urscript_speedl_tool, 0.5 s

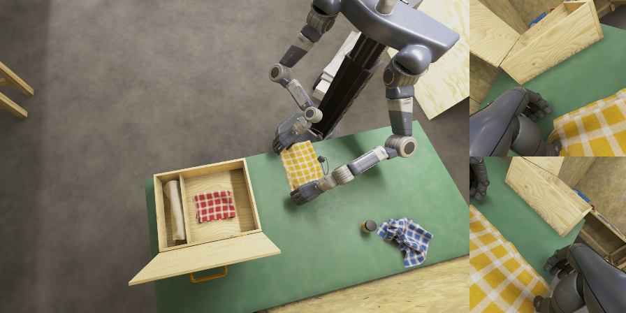R 246 1188 534, -11 98 -14, -86 -17 -49, 44, tips 15 18 125, 21 77 126, 4 77 125, -13 78 122, -28 80 110. L 302 1188 306, -18 98 -1, 91 17 39, 45, tips 14 -18 124, 21 -77 125, 4 -77 125, -12 -78 122, -28 -80 109. Base. Camera 2060, 0 92 39, 100 0 0

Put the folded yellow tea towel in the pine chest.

speedl(in_tool([0.006, 0.015, -0.096, 0.00, 0.00, 0.00]), a=5) # right
rq_move(134) # right
set_thumb([0.000, -0.004, 0.000]) # right
set_index([0.000, 0.000, 0.000]) # right
set_middle([0.000, 0.000, 0.000]) # right
set_ring([0.000, 0.000, 0.000]) # right
set_little([0.000, 0.000, 0.000]) # right
speedl(in_tool([0.006, -0.016, -0.097, 0.00, 0.00, 0.00]), a=5) # left
rq_move(134) # left
set_thumb([0.002, 0.003, 0.000]) # left
set_index([0.000, 0.000, 0.000]) # left
set_middle([0.000, 0.000, 0.000]) # left
set_ring([0.000, 0.000, 0.000]) # left
set_little([0.000, 0.000, 0.000]) # left
set_base([0.000, 0.000, 0.000])
